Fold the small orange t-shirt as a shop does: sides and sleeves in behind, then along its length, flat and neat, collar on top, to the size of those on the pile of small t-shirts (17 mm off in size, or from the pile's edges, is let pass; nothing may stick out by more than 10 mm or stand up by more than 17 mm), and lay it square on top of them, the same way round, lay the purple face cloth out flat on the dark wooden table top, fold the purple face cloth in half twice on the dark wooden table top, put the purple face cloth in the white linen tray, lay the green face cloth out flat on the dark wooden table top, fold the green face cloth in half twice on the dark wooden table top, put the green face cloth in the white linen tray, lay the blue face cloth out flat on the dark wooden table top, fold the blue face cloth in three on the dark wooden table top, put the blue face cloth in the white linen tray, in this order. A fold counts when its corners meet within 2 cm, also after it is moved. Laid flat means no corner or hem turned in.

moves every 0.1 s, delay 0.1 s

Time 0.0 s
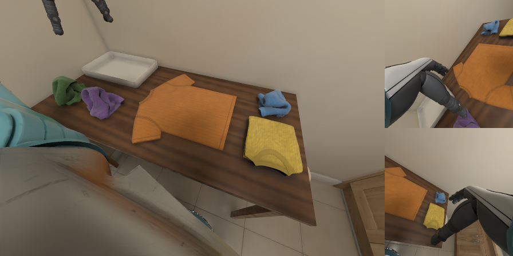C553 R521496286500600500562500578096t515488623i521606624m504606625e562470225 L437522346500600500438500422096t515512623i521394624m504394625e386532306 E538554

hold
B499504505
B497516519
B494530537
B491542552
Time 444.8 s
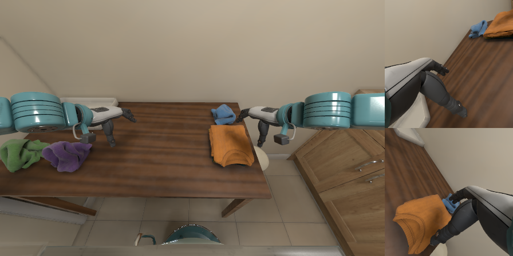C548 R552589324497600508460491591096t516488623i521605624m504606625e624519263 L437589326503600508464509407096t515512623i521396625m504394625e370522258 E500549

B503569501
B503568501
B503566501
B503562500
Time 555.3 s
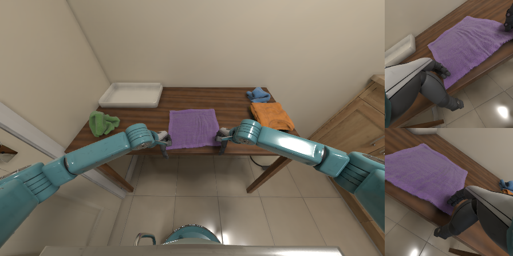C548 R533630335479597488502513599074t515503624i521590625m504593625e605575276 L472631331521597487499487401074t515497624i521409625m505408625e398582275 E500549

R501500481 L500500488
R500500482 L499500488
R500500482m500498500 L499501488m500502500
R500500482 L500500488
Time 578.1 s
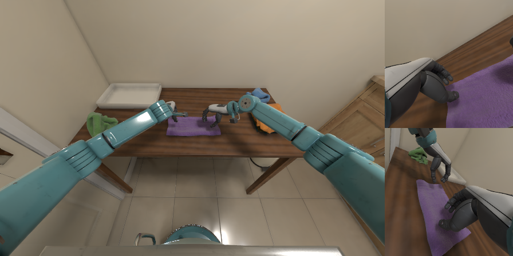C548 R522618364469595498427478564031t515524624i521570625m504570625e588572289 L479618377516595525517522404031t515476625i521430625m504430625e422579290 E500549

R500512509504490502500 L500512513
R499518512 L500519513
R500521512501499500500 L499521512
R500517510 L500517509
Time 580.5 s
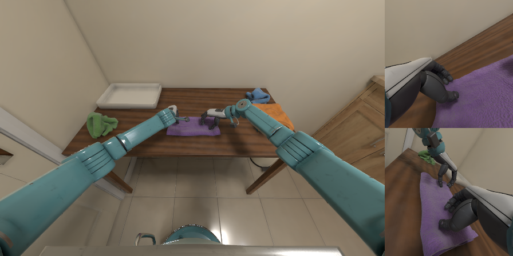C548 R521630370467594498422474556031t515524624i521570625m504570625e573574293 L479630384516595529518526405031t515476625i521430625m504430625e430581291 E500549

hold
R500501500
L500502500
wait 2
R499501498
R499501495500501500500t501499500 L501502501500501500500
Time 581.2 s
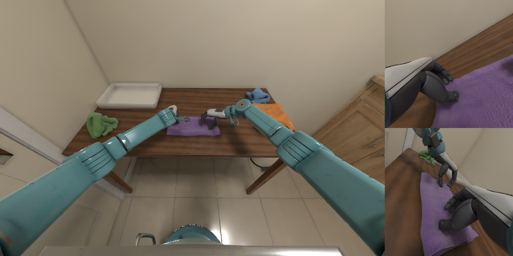C548 R521630370467594498422474556031t515524624i521570625m504570625e574575293 L479630384516595529518526405031t515476624i521430625m504430625e430581291 E500549

R499501492500503500500 L502502501500502500500t500502500
R499501490500504500500 L502501501500503500500
R498501487500503500500 L502501501501503500500
R497501485499504500500 L503501501501504500500t501502500
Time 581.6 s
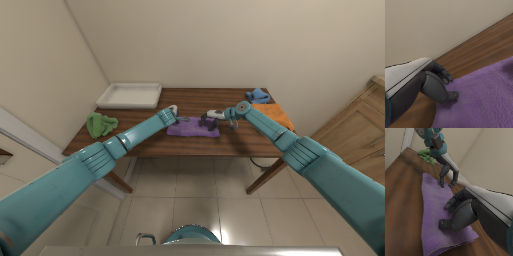C548 R521630367468595500423474559031t515524624i521570625m504570625e579577290 L480630384517595528516525405031t515476624i521430625m504430625e430581291 E500549

R496501484499505500500 L504502501500505500500t501502500
R495501482500505501500t500498501 L505501502500505500500
R493500479500506501500 L506501502500506500500
R492501477500507500500 L509501502500507500500
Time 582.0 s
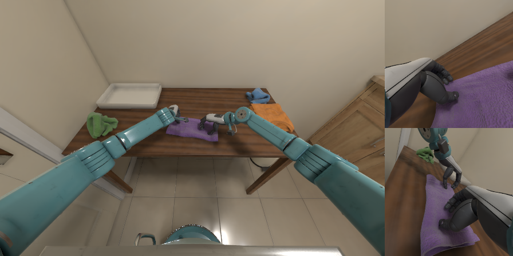C548 R519630359467595502428474565031t515524624i521570625m504570625e589580283 L482630385519594527509526404032t515477624i521430625m504430625e430580291 E500549

R490500476500507500500 L510500502500508500500t501501501
R488500476500508500500 L511500502500508500500
R486500476500509501500 L513500501500509500500
R485500476499509501500 L515500501500509500500
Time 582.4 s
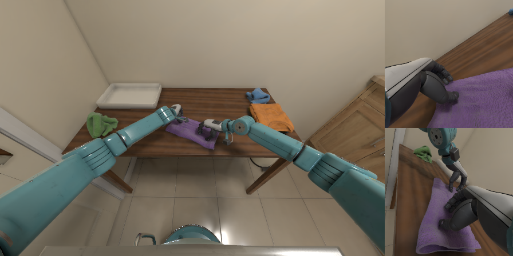C548 R514630350468595506436474572031t515524625i521570625m504570625e595582278 L486630386521595525498526403032t515477624i521430625m504430625e432578293 E500549

R488500482499507501500 L512500500500507500500
R494500492500504500500t501498500 L506500500500504500500
hold
hold
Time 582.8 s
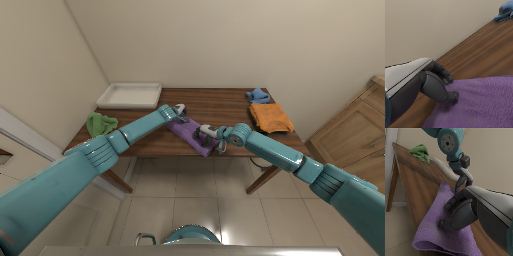C548 R510630344468595508442474577031t515524625i521570625m504570625e594586274 L490630385523595523490525404032t515477625i521430625m504430625e433577294 E500549

hold
R496500497500502500500 L504501500501502500500
R489501490500506500500t500499500 L511502500500506500500
R483500485500508500500 L517502499500508500500
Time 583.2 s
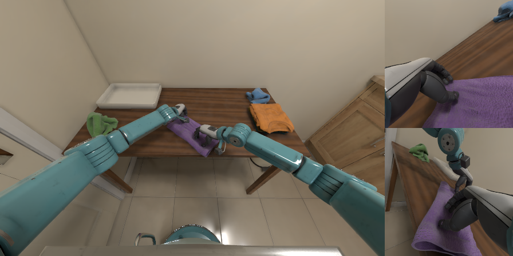C548 R509630343469595508444474578032t515523625i521570625m504570625e593588273 L491630385524594523487526404032t516477625i521430625m504430625e434576294 E500549

R482500485500509500500 L518500498500509500500
R483500488500509500500 L518499497500509500500t499500500
R483500491500509500500t500500499 L516499497500508500500
R484500494500508500500 L515499497500507500500
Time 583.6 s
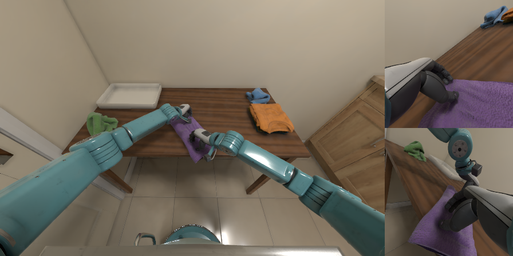C548 R502630337470595512454474585032t515523624i521570625m504570625e586596268 L498630384526595519475526407032t515477625i521430625m504430625e438574296 E500549

R486500496500506500500t500501500 L514500497500506500500
R488500497501505500500 L512500497500506499500t501500500
R490499499501505500500 L511500497500505499500
R491500500500505500500 L509501498500504500500
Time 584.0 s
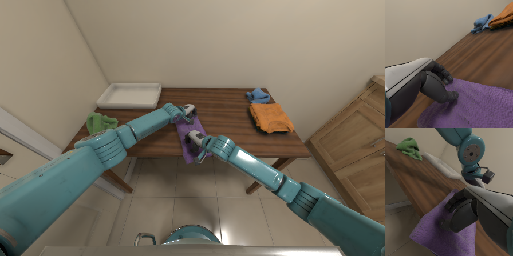C548 R496630336471595515462474589031t515524624i521570625m504570625e579600266 L504630383528594516467526409032t515476625i521430625m504430625e441573296 E500549

R492501501500504500500 L508501499500504500500
R493502501500503500500 L507502499500503500500
R494502501500503500500 L507502499500503500500
R496502501 L505502499
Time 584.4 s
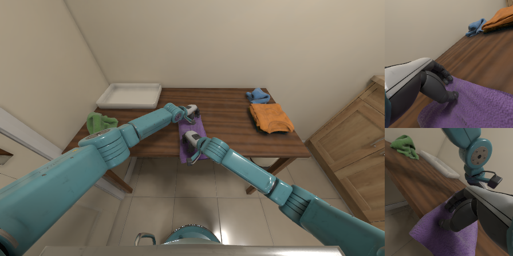C548 R493630336472594517467474591031t515524624i521570625m504570625e575601265 L507630382529595515462526411031t515476624i521430625m504430625e444572297 E500549

L502502500
hold
hold
R500493500500503500500 L500494500500503500500
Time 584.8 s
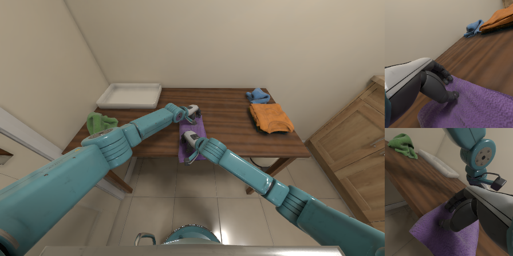C548 R493630336472595517468474591031t515524624i521570625m504570625e574602265 L508630382529595515461526411031t515476624i521430625m504430625e445572297 E500549

R500485500500507500500 L500487500501506500500t501501500
R500482499501509501500 L498481499501505499500
R501483498502509502500t500497500i500503500m500503500 L495480497502501498500t500503500i500497500m500497500
R505486498503507503500t500491500i500509500m500509500 L489482492502496497500t500508500i500492500m500492500
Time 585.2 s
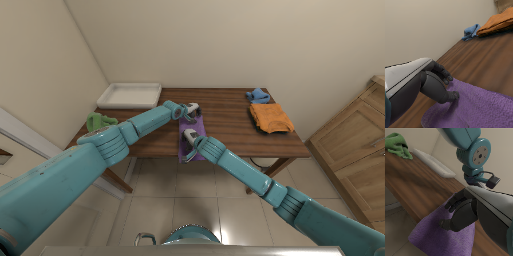C548 R493625336473594520475474593031t515524624i521570625m504570625e572602264 L508626382530594514456526414032t516477624i521430625m504430625e441570298 E500549

R509489496504506504500t500486500i500514500m500514500 L482486487503492496500t500513500i500487500m500487500
R513492495504505504500t500487500i500512500m500512500 L475488481503489495500t500513500i500488500m500488500
R516493494504505503500t500492500 L470488477504488495500
R519494494504505503500 L467489474504488495500e459521473
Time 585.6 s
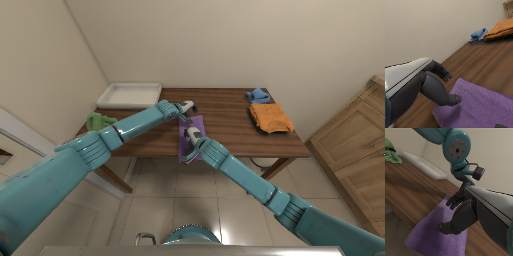C548 R496620335470592527486468594056t515512624i521583625m504583625e573605260 L501619377533592520467532411056t515488625i521418626m504418625e426575294 E500549

R520495493504505504500 L467491472504489496500t500501500e462519470
R520497492504505504500 L470493469503489496500
R519498492504505504500 L474495468503489495500
R517499493504504504500 L481497468503489495500
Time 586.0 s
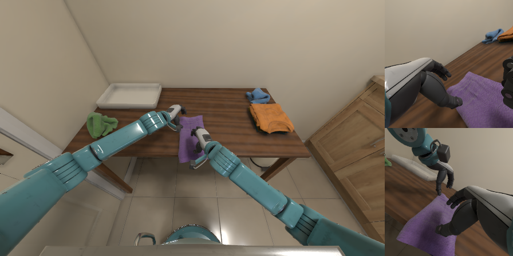C548 R505618332468588535495461592062t515508624i521585625m504585625e580607250 L486615364535588532486539409062t515492624i521415625m504415625e408586278 E500549

R515499493504504503500e512501484 L488499469504490496500
R513500493506503502500 L495501470506494498500
R511501493508502501500 L498502470508498499500
R511502493509500500500 L501503469508500500500e493513472
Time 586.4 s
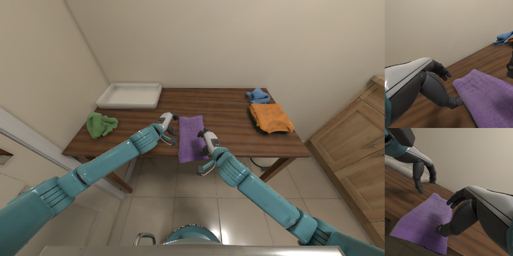C548 R511617329466583543501454589062t515508624i521585625m504585625e584607243 L481614352535583543499546411062t515492625i521415625m504415625e404594265 E500549

R510502493509500500500 L502505468509500500500e495512471
R510503493509500500500 L503507467509500500500
R509504492509500500500 L504509465509500500500
R508505492509500500500 L506510464509500500500
